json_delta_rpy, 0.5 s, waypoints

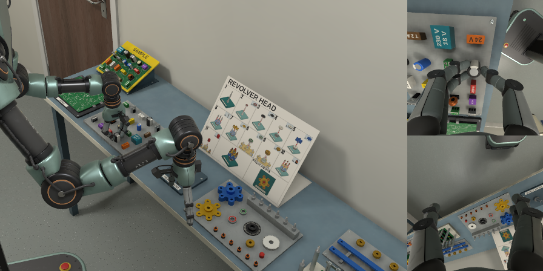R 509 -359 243, 0 0 -100, 0 100 0, 126, tips 0 -75 146, 12 74 147, -12 74 147. L 417 213 31, 4 2 -100, -90 -43 -4, 17, tips 0 18 147, 12 -17 148, -12 -17 148. Base. Camera 229 -1244 1245, 27 72 -64, 95 -30 6

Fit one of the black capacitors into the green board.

{"right": {"position": {"x": 0.3, "y": 0.0, "z": -0.2}}, "left": {"position": {"x": -1.0, "y": 3.4, "z": 14.2}, "rotation": {"roll": 0.0, "pitch": 0.1, "yaw": 0.0}, "grip": 0.01, "thumb": {"thumb_x": 0.0, "thumb_y": -8.9, "thumb_z": -4.0}, "index": {"index_x": 0.0, "index_y": 7.3, "index_z": -2.9}, "middle": {"middle_x": 0.0, "middle_y": 6.0, "middle_z": -3.0}}, "base": {"forward": -0.1, "left": -0.1, "turn_left": 0.0}}
